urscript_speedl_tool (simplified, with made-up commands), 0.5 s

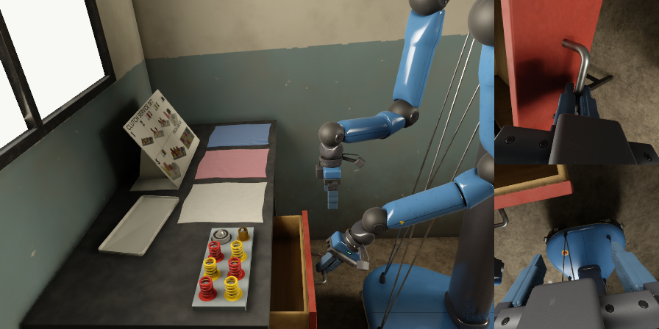R 207 715 1056, 0 100 0, 8 0 100, 94. L 146 835 858, -65 76 5, 76 65 -6, 10. Base. Camera 1545, -5 48 88, 100 9 0

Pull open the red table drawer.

right: speedl(in_tool([0.000, 0.000, 0.000, 0.00, 0.00, 0.00]), a=5)
right: rq_move(0)
left: speedl(in_tool([0.000, 0.019, -0.016, 0.00, 0.00, 0.00]), a=5)
left: rq_move(254)
set_base([0.000, 0.000, 0.000])
